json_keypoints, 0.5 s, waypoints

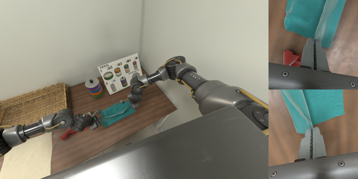R 465 -116 112, 24 8 -97, 96 13 25, 2. L 423 146 112, 31 -29 -91, -94 -23 -25, 2. Base. Camera 120 -23 814, 56 -19 -81, -32 -95 0
{"right": {"points": [437.0, -125.1, 227.8, 455.0, -117.3, 108.9, 475.9, -114.5, 114.2]}, "left": {"points": [386.5, 180.3, 220.5, 413.1, 143.3, 109.0, 433.6, 148.3, 114.3]}, "base": [0.0, 0.0, 0.000]}

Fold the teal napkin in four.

{"right": {"points": [488.5, -131.7, 209.6, 490.2, -114.5, 90.3, 513.1, -111.5, 93.3]}, "left": {"points": [439.9, 189.1, 202.6, 450.5, 149.1, 89.3, 473.2, 153.7, 92.2]}}
